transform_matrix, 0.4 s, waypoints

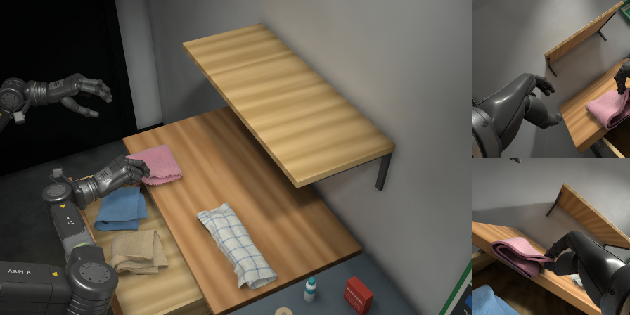R 554 63 822, 76 11 -64, 63 9 77, 3, tips 15 35 126, 24 53 126, 7 54 127, -10 42 56, -22 42 51. L 517 255 931, 72 -26 -64, -61 21 -77, 50, tips 15 -15 124, 24 -79 125, 6 -80 126, -10 -40 67, -21 -39 59. Base. Camera 348 -911 1771, 32 66 -68, 89 -45 -1
right matrix: -0.140 0.633 0.761 0.554 0.990 0.092 0.106 0.063 -0.003 0.768 -0.640 0.822; gripper: 0.003; thumb: 0.015 0.035 0.126; index: 0.024 0.053 0.126; middle: 0.007 0.054 0.127; ring: -0.010 0.042 0.056; little: -0.022 0.042 0.051
left matrix: -0.335 -0.607 0.721 0.517 -0.942 0.213 -0.258 0.255 0.003 -0.766 -0.643 0.931; gripper: 0.050; thumb: 0.015 -0.015 0.124; index: 0.024 -0.079 0.125; middle: 0.006 -0.080 0.126; ring: -0.010 -0.040 0.067; little: -0.021 -0.039 0.059
base: 0.000 0.000 0.000

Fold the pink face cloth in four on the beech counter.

right matrix: -0.140 0.633 0.762 0.554 0.990 0.092 0.105 0.077 -0.004 0.769 -0.640 0.826; gripper: 0.000; thumb: 0.017 0.056 0.119; index: 0.022 0.043 0.123; middle: 0.006 0.045 0.122; ring: -0.011 0.042 0.056; little: -0.021 0.041 0.052
left matrix: -0.335 -0.604 0.723 0.517 -0.942 0.213 -0.259 0.255 0.002 -0.768 -0.641 0.930; middle: 0.006 -0.079 0.126
